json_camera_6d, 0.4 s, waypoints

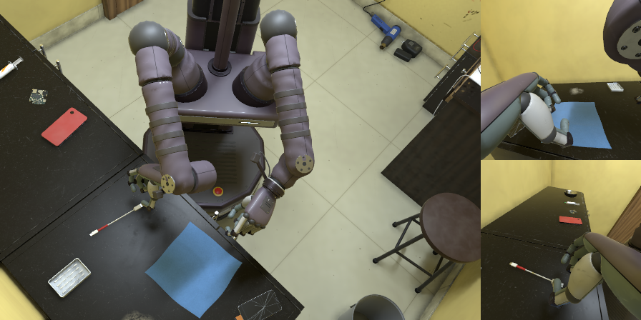R -292 110 1275, -49 65 58, -62 -73 29, 19, tips 15 17 122, 15 67 122, 7 35 80, -9 32 70, -23 32 63. L -38 175 1224, -71 50 49, 13 -59 80, 19, tips 15 -17 122, 15 -67 122, 7 -35 80, -9 -32 70, -22 -31 63. Camera 1282, 16 -47 -87
{"right": {"position": [-0.292, 0.110, 1.275], "rotation": [-0.611, 0.222, -0.760, -0.622, -0.728, 0.287], "gripper": 0.019, "thumb": [0.015, 0.017, 0.122], "index": [0.015, 0.067, 0.122], "middle": [0.007, 0.035, 0.080], "ring": [-0.009, 0.032, 0.070], "little": [-0.023, 0.032, 0.063]}, "left": {"position": [-0.038, 0.175, 1.224], "rotation": [-0.689, -0.633, -0.353, 0.134, -0.590, 0.796], "gripper": 0.019, "thumb": [0.015, -0.017, 0.122], "index": [0.015, -0.067, 0.122], "middle": [0.007, -0.035, 0.080], "ring": [-0.009, -0.032, 0.070], "little": [-0.022, -0.031, 0.063]}}

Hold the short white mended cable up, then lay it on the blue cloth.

{"right": {"position": [-0.302, 0.141, 1.312], "rotation": [-0.628, 0.216, -0.748, -0.604, -0.741, 0.294], "gripper": 0.019, "thumb": [0.015, 0.017, 0.122], "index": [0.015, 0.067, 0.122], "middle": [0.006, 0.035, 0.080], "ring": [-0.009, 0.032, 0.070], "little": [-0.023, 0.032, 0.063]}, "left": {"position": [-0.052, 0.192, 1.223], "rotation": [-0.692, -0.677, -0.251, 0.221, -0.530, 0.819], "gripper": 0.019, "thumb": [0.015, -0.017, 0.122], "index": [0.015, -0.067, 0.122], "middle": [0.007, -0.035, 0.080], "ring": [-0.009, -0.032, 0.070], "little": [-0.022, -0.031, 0.063]}}
